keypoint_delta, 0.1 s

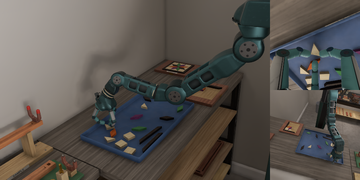R -168 759 1219, 0 100 0, 100 0 5, 28, tips 0 -22 137, 19 11 137, -19 11 136. Base. Camera 791, -2 43 90, 100 5 0

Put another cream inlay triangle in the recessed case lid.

R500514500504499499495499500t500500500i500500500m500500500 B500500500
